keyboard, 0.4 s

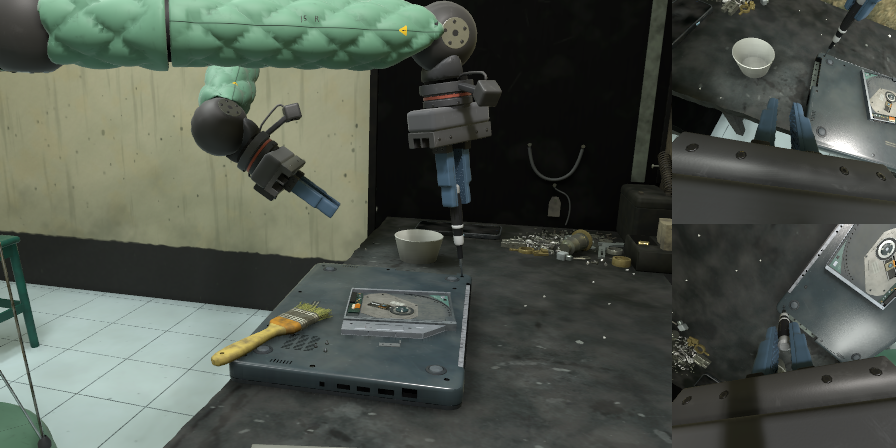R 163 155 794, 13 99 -4, -79 8 -61, 14. L -9 194 904, 81 57 -11, -13 0 -99, 16. Camera 292, 0 24 97, 100 0 0

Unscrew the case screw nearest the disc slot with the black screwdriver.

R> r1 k5 q40 j1 x14
